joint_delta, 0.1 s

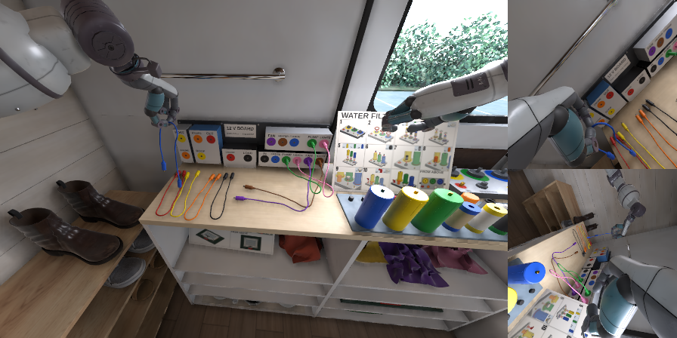R joints 152 84 -95 116 112 -57 -67, 679 -377 283, 64 -6 -77, 8 100 -1, 13, tips 24 35 133, 26 82 135, 8 54 93. L joints 138 58 -82 110 70 -82 36, 773 274 257, 5 20 -98, -98 21 -1, 0, tips 24 -50 133, 28 -67 134, 9 -56 78. Torso joints 288. Base. Head 0 35. Camera 263 0 453, 81 0 -58, 0 -100 0

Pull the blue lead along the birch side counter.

R500500500500500500500501t500499500i500500500m500500500 L508504509489511492481501t500496498i500503499m500500500 B500500500
